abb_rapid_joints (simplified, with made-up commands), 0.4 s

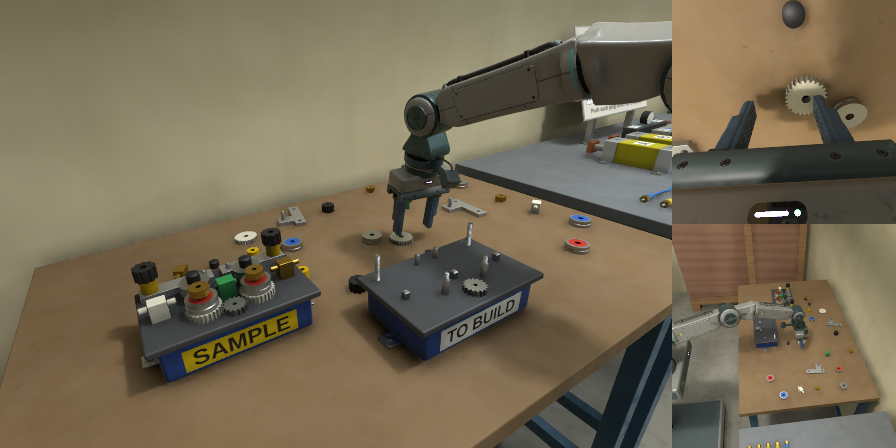R joints -20 78 -20 32 18 62 17, 796 180 32, 17 -2 -98, 12 99 0, 60. Torso joints 533. Base. Camera 269 639 359, 80 -43 -42, -49 -87 -5
MoveAbsJ [-20.1,77.9,-20.3,32.3,17.9,62.1,16.8], v10, fine, tool0;
g_MoveTo 60.1;
Set_torso [533.1];
Set_base [0.0,0.0,0.0];

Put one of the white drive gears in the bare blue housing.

MoveAbsJ [-19.2,83.9,-19.2,19.1,17.1,68.4,13.8], v150, fine, tool0;
